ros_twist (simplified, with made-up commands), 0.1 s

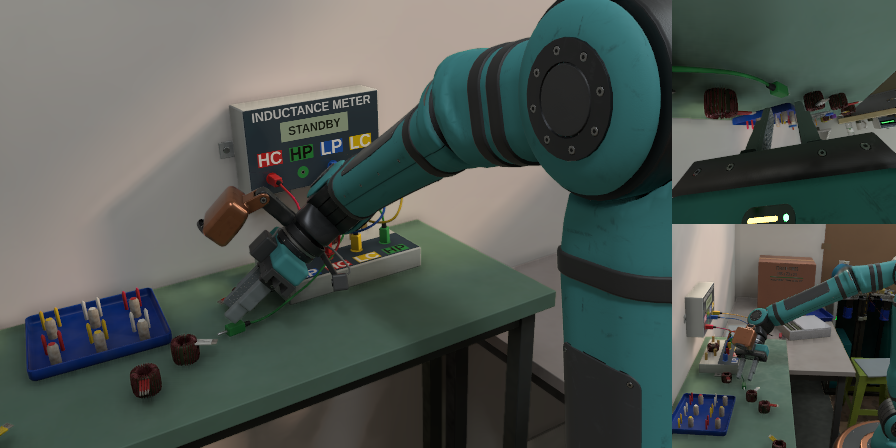R 680 -12 43, 35 68 -65, -89 46 0, 30. Camera -63 362 488, 74 -56 -37, -62 -78 -6

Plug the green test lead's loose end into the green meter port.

twist: {linear: {x: -0.002, y: -0.002, z: -0.058}, angular: {x: -0.01, y: 0.00, z: 0.04}}
gripper: {position: 0.030}
